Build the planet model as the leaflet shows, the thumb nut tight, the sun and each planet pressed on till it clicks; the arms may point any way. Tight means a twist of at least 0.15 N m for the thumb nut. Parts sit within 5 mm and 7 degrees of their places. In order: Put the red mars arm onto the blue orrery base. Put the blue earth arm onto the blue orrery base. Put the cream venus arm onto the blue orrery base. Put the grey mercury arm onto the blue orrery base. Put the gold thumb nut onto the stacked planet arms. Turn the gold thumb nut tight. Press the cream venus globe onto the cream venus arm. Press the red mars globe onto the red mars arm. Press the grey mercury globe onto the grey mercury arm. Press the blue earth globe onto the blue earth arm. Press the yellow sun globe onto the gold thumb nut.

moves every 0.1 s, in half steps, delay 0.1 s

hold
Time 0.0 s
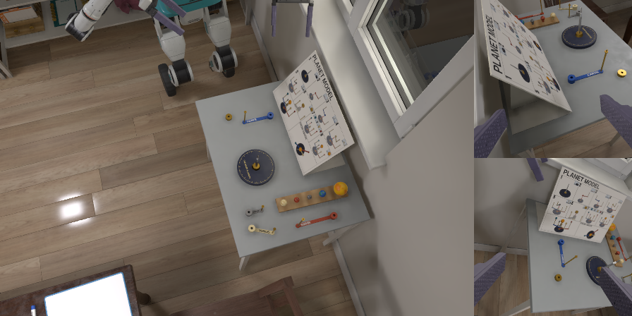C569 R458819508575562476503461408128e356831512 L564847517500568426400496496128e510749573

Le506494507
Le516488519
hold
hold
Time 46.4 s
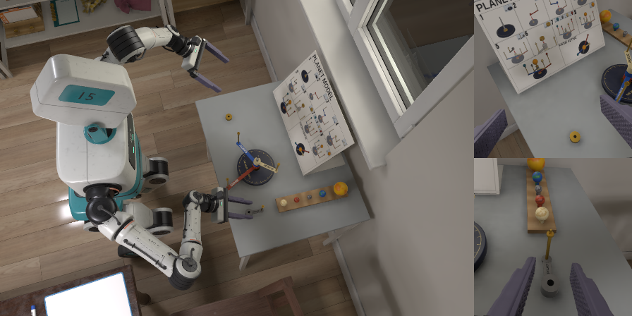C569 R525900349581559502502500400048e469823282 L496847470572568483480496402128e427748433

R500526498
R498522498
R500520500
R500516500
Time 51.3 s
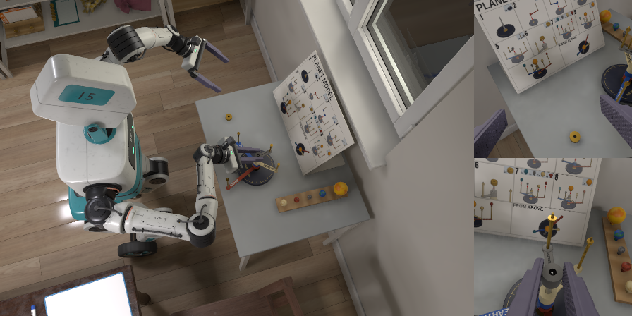C569 R532876398578559523528500404026e482810312 L496847470572568483480496402128e427747433

R500530500
R500530500
R500530500
R500526500500500500515
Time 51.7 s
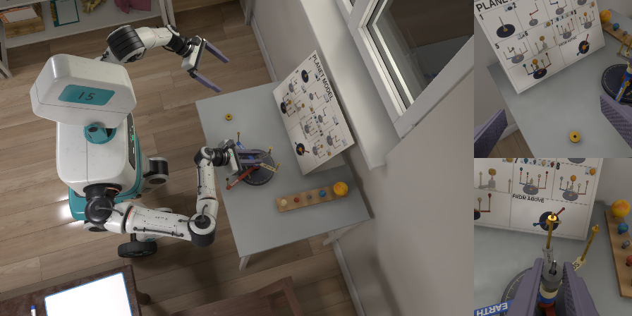C569 R532882398578559523528500404026e482814313 L496847470572568483480496402128e427747433

R500516500
hold
hold
hold
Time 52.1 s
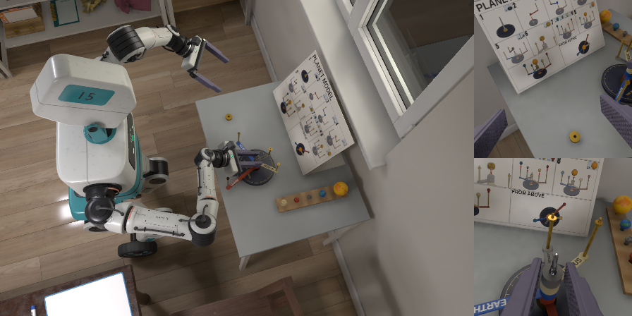C569 R533885398578559523528500404041e482816314 L496847470572568483480496402128e427747433

hold
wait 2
R500478500500498500500 L496500521
R500454500500496500500 L493500544
R497432507500488498500e496450478 L490500569e522508549
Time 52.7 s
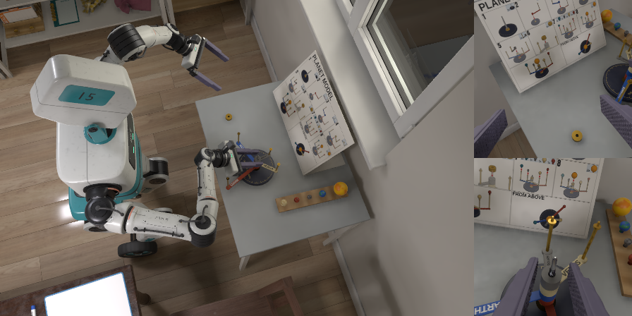C569 R533882398578559523529500404041e482815313 L495847473572568483480496402128e427747434

R493418518500480498508 L489500584e533518552
R480426543502478498500 L488502590e539524551
R464444573502476500500 L487502586e535526550
R455466591502478500500 L490502569e521518545
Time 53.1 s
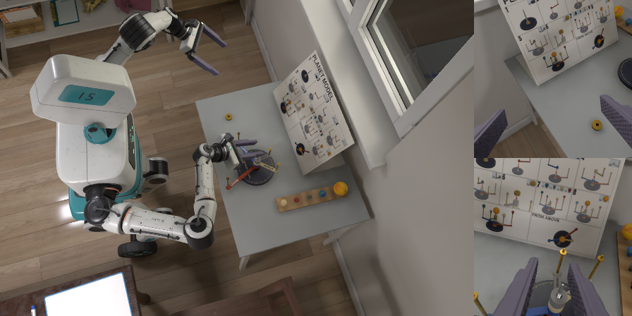C569 R529866405574557535542500409041e481805310 L493847491572568482480496402128e434751446

R453482598502480498500 L494500548
R451492598502480498500 L497500523
R450500596502480498500 L499500506
R452518594502478498500
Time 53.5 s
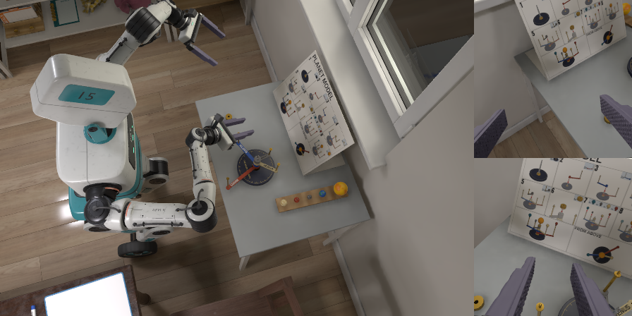C569 R519863426568556546556500417049e482803322 L492847499572568482480496402128e437753454

R455538589502476498500
R460560576502476498500
R466576564502476500500
R472588553502478500500
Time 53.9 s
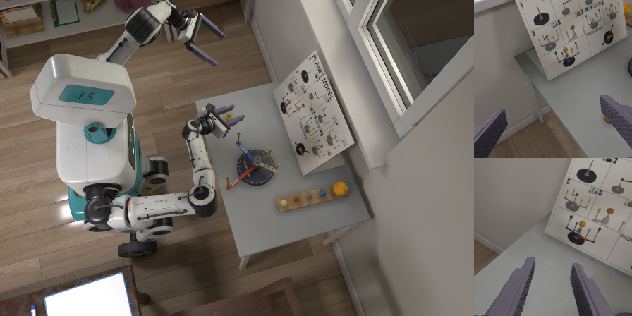C569 R510872444560555558569500428049e482809335 L492847499572568483480496402128e437753454

R476592544502480498500
R477594539504480497500
R479588537502480500500
R483570528502484500500
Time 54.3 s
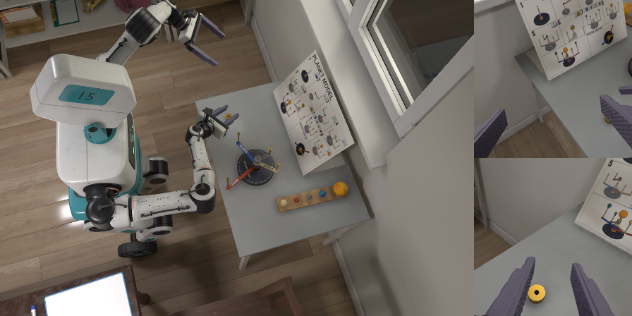C569 R504892454551554567579500439049e481823341 L492847499572568483480496402128e437753453

R488548519502490498500
R493526507
R498508500500498500500
hold
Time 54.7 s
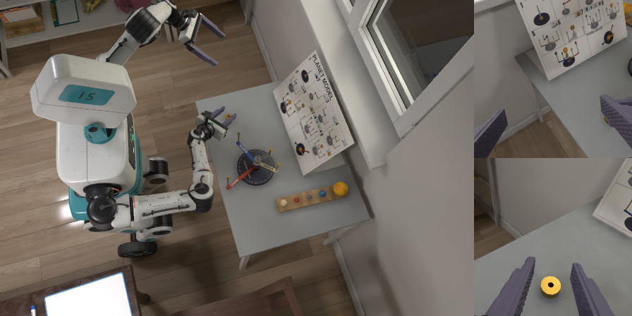C569 R502901458548553570583500444049e479832344 L492847499572568483480496402128e437753453

hold
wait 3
L502498502
hold
hold
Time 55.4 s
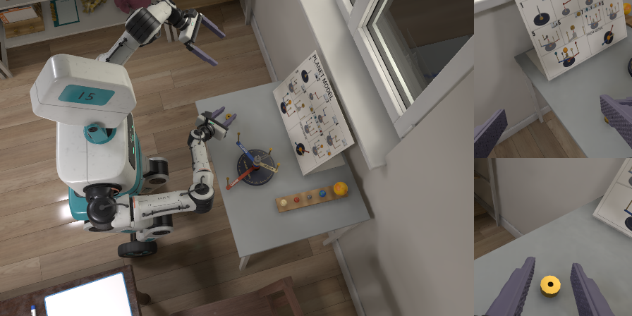C569 R502901458547553571583500444049e479832343 L492847499572568483480496402128e437753454

hold
R502500502
hold
R500500502
hold
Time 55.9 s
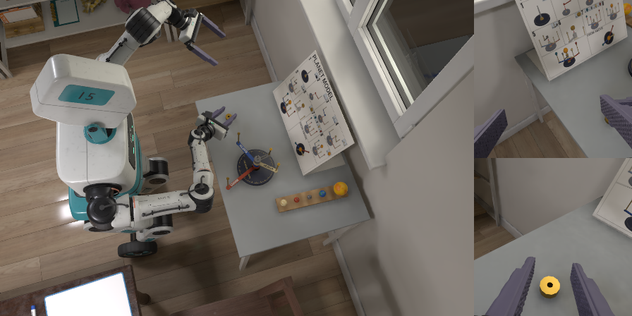C569 R502901458547553571583500444049e479832343 L492847499572568483480496402128e437753454

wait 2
R500514502500500500494
R500526502
R500528502
R502522500
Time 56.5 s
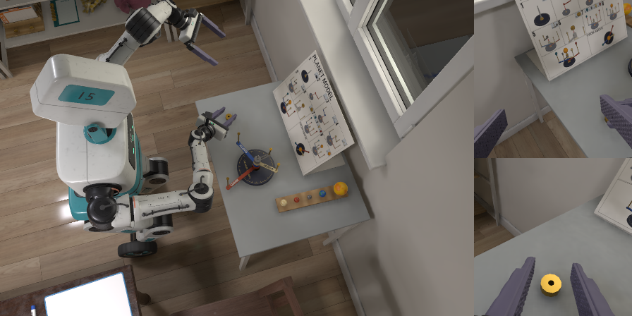C569 R502903459547553571583500445049e478834344 L492847499572568483480496402128e437753454

R500518500
R500514500
R500510500
hold
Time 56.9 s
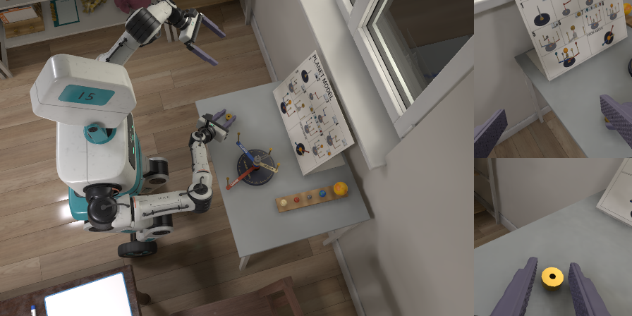C569 R503907459547553571583500444043e477837345 L492847499572568483480496402128e437753454

hold
R500500500500500500460
R500500500500500500460
R500500500500500500460
R500500500500500500460
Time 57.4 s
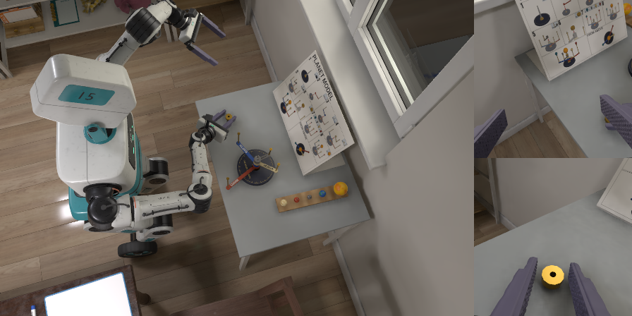C569 R503908459547553571583500444042e477838345 L492847499572568483480496402128e437753454

R500500500500500500490
R500500500500500500490
R500500500500500500490
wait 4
R503478493500504500500
R507454486500508500500
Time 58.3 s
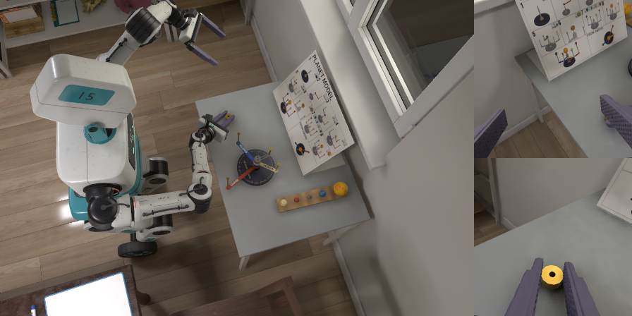C569 R503908458547553570583500444028e477838345 L492847499572568483480496402128e437753454

R517430474500516500500
R521416463500522500500
R524406456500526500500
R525404454500526500500
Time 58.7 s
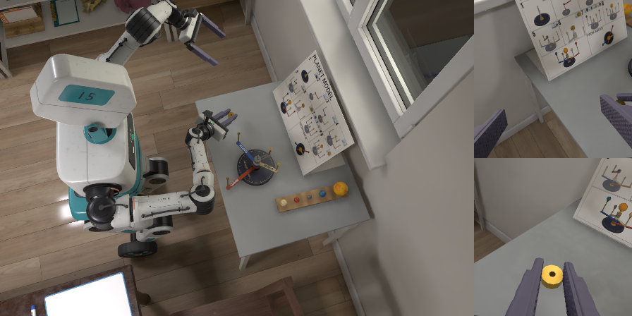C569 R506892452556553564575500434027e480829341 L492847499572568483480496402128e437753454

R528408449500528500500e509434486
R531414443500530500500e507438482
R536426429498530500500e504452471 L500500500e503498504
R542440418500530500500
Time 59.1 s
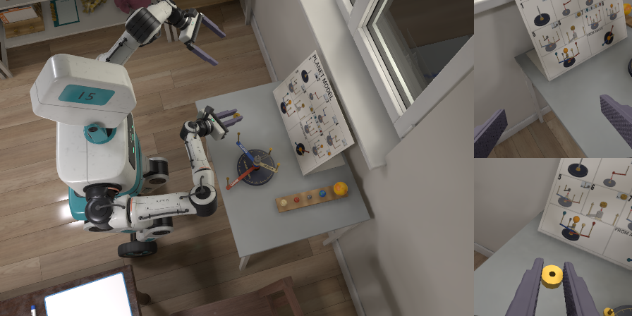C569 R512872440568553551560500420027e482815337 L492847500572567483480496402128e437753454

R546462407500530500500
R549476402500528500500
R549486400500526498500
R549494400500524500500
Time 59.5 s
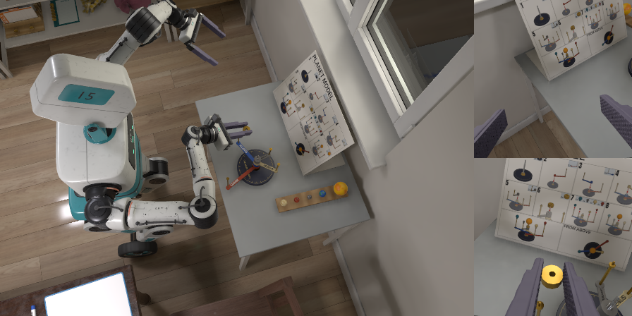C569 R522865420577553536542500409027e483810326 L492847499572568483480496402128e437753454

R547500402500524500500
R541504412500524500500
R527512441498522500500
R512516471498516500500
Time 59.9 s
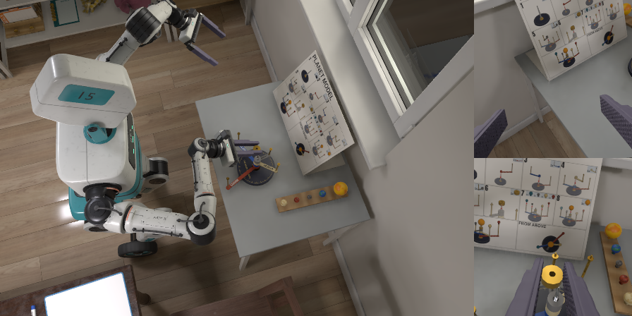C569 R531865400582553522525501403027e482809313 L492847499572568483480496402128e437753454

R504512491500510498500
hold
hold
hold
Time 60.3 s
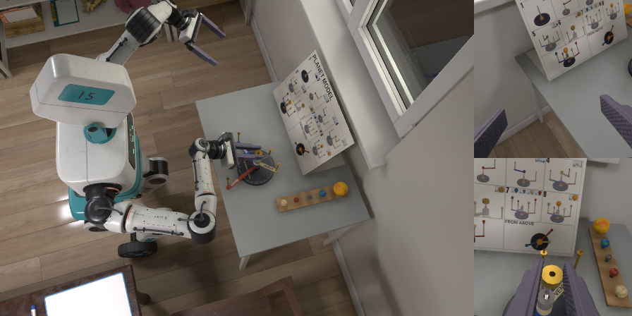C569 R532867398583553516519500402027e482811315 L492847499572568483480496402128e437753454

R502514502
R505528503
R503534504
R500532502
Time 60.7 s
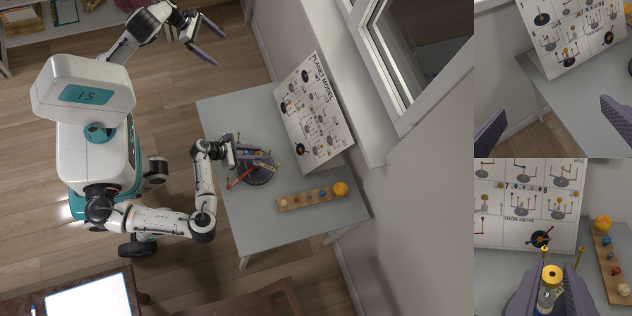C569 R533871398583553516519500402027e482813315 L492847499572568483480496402128e437753454

R500530500e501510504
R500532500
R500528500
R498526500
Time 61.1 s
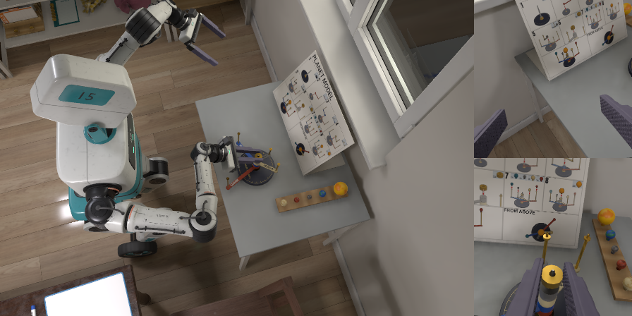C569 R533877398584552516519500402027e482816317 L492847499572568483480496402128e437753453

R500522500
hold
hold
R500502500498500502515
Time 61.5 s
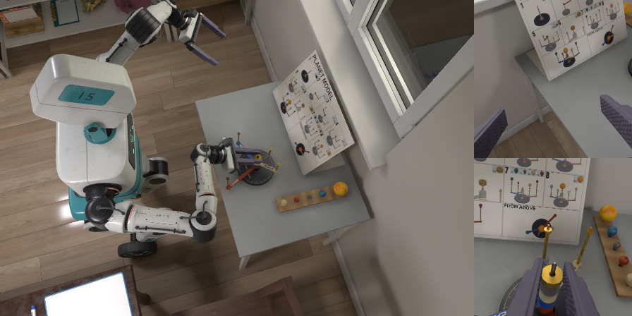C569 R533880398584552517519500402027e482818317 L492847499572568483480496402128e437753453

hold
R500502500500500500500
hold
hold
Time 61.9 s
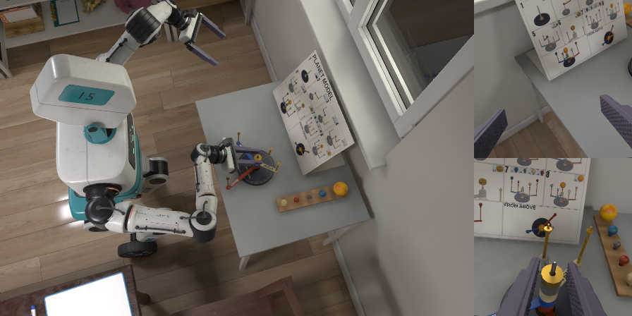C569 R533881398583553517519500402042e482818317 L492847499572568483480496402128e437753454

hold
R502500500498500509500
R502502500494500522500
R502504498492500538500
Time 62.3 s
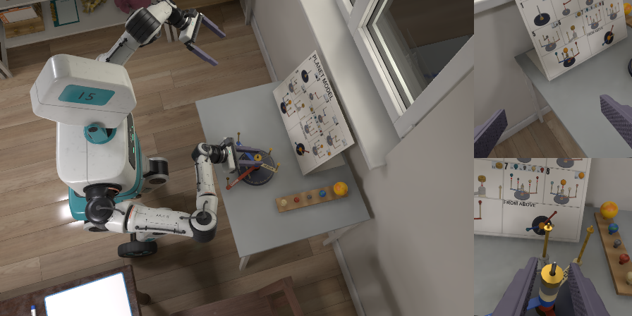C569 R533881398581557516519500402042e482818317 L492847499572568483480496402128e437753453

R500504498489500555500
R498502498487500564500
R494502501487500568500
R490500502489500566500
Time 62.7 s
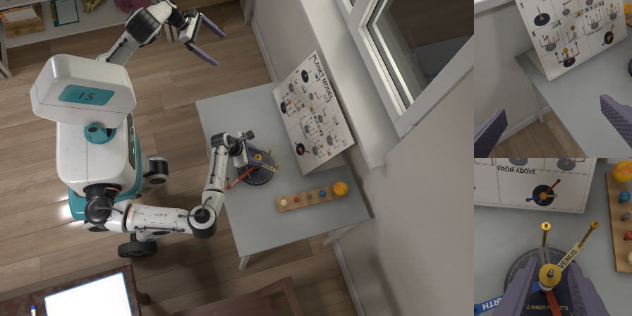C569 R533881398551585509519499402042e482810319 L492847499572568483480496402128e437753453

R490498500490500559500
R492498500490500553500
R494498499492500542500
R494500499494500530500
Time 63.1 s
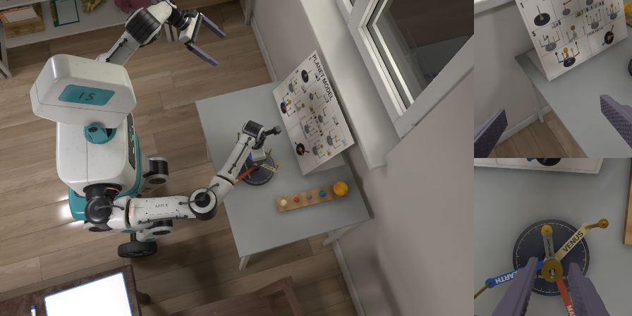C569 R531881398510599502519500402042e483811332 L492847499572568483480496402128e437753453

R498508498497500515500
R500512498499500504460
R502508498500500500460
R502504500500500498460
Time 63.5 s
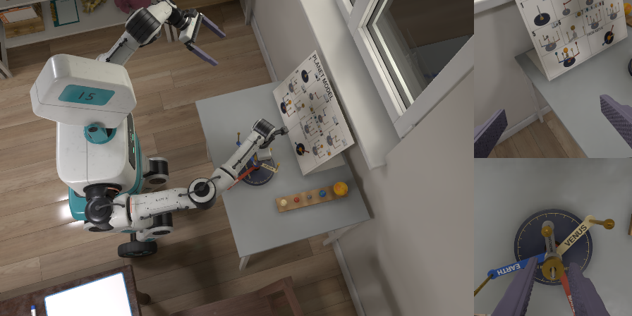C569 R531882398499600500520500402042e481813341 L492847499572568483480496402128e437753453

hold
R502500500500500500461
hold
hold
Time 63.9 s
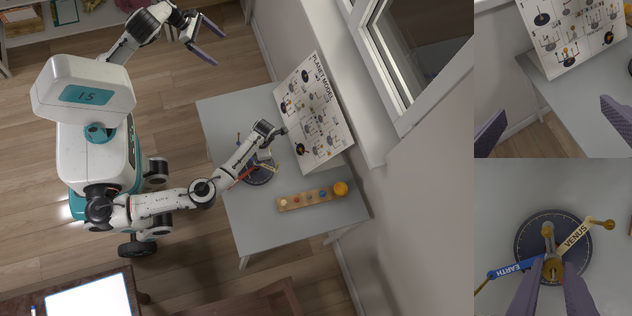C569 R531883398500600500520500402027e481813341 L492847499572568483480496402128e437753453

hold
R502500500500550500500
R502500500500598500500e498494502
R502500500500616500500
R502500500500620500500
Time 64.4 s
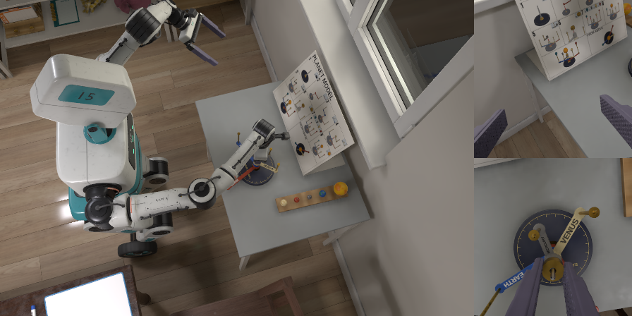C569 R531883398500600500484500401027e481813341 L492847499572568483480496402128e437753454

R502500500500620500500
R502500500500618500500e500498502
R502500500500618500500
R502500500500620500500
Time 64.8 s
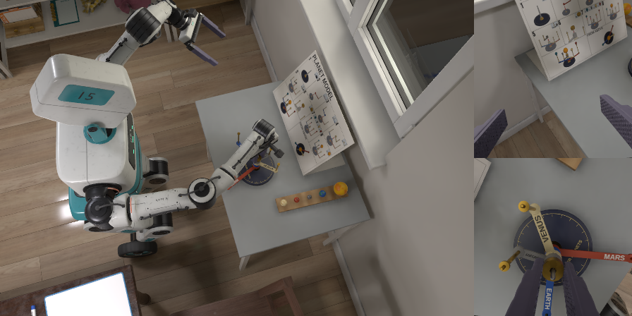C569 R531883398500600500414500449027e481813341 L492847499572568483480496402128e437753454

R502500500500620500500e498494502 Le500502500
R502500500500620500500
R502500500500620500500
R502500500500618500500
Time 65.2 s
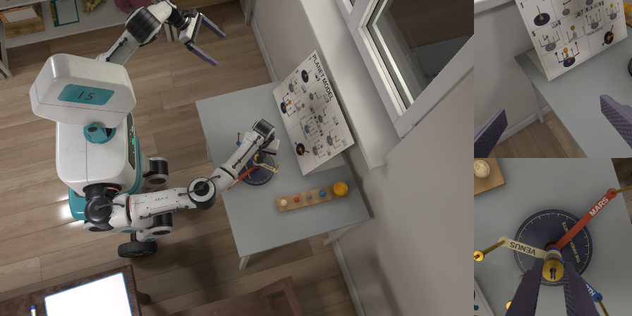C569 R531883398500600500406500535027e481812341 L492847499572568483480496402128e437753454

R502500500500618500500e499494504
R502500500500620500500
R502500500500620500500
R502500500500618500500
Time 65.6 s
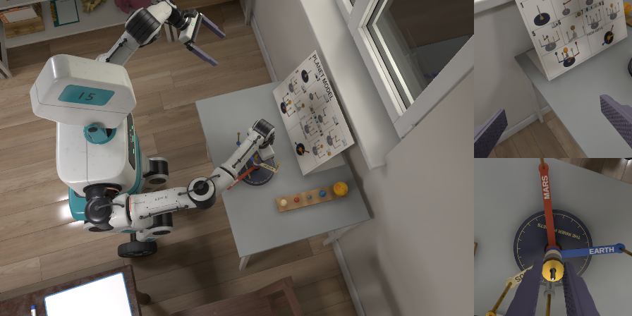C569 R531883398500600500468500595027e481812341 L492847499572568483480496402128e437754453

R502500500500618500500e498494500
R502500500500620500500
R502500500500620500500
R502500500500620500500
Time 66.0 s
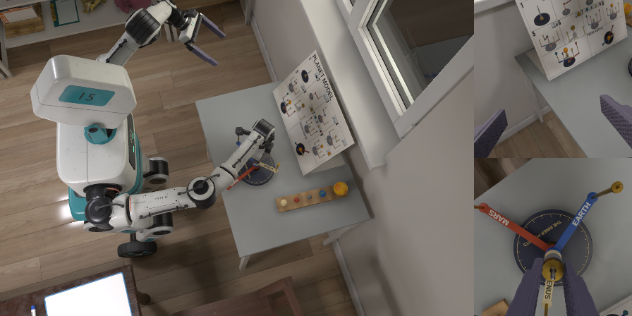C569 R531883398500600500553500585027e481811342 L492847499572568483480496402128e436754453

R502500500500620500500e500496502
R502500500500618500500
R502500500500618500500
R502500500500612500500e498494498
